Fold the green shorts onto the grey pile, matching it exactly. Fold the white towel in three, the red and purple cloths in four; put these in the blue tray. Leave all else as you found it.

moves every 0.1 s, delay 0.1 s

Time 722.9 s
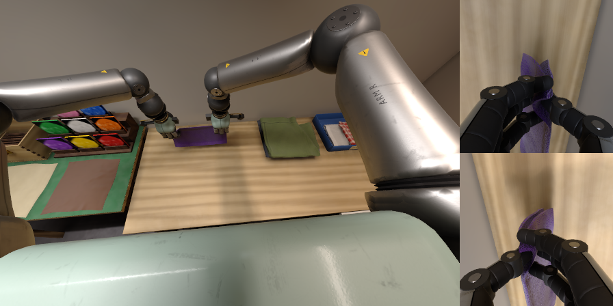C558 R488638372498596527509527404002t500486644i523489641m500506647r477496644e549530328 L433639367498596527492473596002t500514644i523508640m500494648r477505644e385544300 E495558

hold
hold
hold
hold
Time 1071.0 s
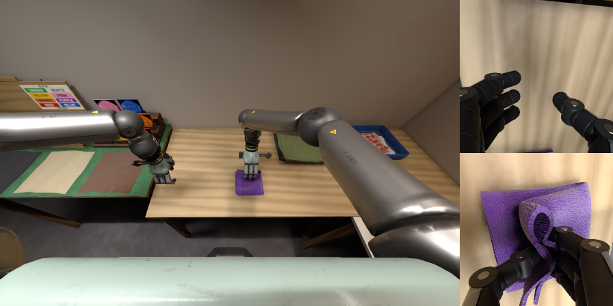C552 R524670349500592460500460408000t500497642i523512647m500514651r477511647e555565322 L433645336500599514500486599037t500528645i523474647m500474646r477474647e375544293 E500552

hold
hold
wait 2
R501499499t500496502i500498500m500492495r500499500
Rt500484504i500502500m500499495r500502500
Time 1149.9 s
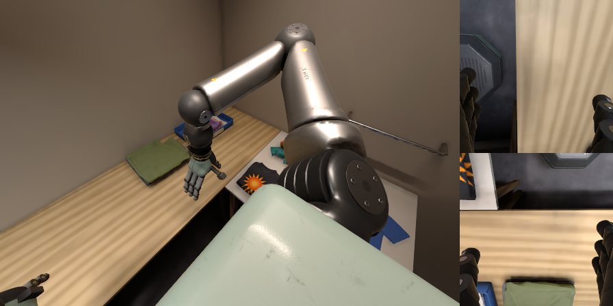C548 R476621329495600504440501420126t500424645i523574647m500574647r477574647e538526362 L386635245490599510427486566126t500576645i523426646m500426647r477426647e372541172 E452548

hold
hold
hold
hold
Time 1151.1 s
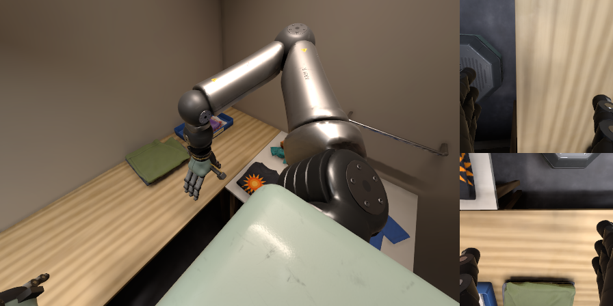C548 R476621329495600504440501420126t500424645i523574647m500574647r477574647e538526362 L386635245490599510427486566126t500576645i523426646m500426647r477426647e372541172 E452548

done
